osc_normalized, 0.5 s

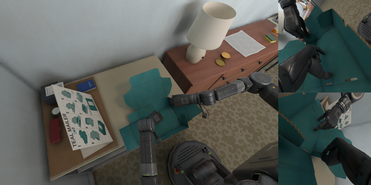R 516 135 872, 53 -2 -85, 15 99 7, 0, tips 14 38 123, 17 50 125, 6 44 68, -10 40 60, -21 40 55. L 471 300 818, 21 4 -98, -14 99 1, 49, tips 15 -3 124, 17 -91 126, 6 -43 74, -10 -40 66, -21 -39 60. Base. Camera 308 523 1629, 43 -25 -87, -45 -89 4

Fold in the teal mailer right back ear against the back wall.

[-0.208, -0.003, -0.111, -0.053, -0.331, -0.023, 1.00, 0.000, 0.000, 0.000, 0.000, 0.000, 0.000, 0.000, 0.000, -0.019, 0.001, 0.005, -0.015, -0.004, 0.008, -0.014, -0.006, -0.001, 0.004, 0.000, 0.000, 0.000, 0.29, 0.000, 0.000, 0.000, -0.006, -0.002, 0.000, 0.000, 0.000, 0.000, 0.000, 0.000, 0.000, 0.000, 0.000, 0.000, 0.000, 0.000, 0.000]
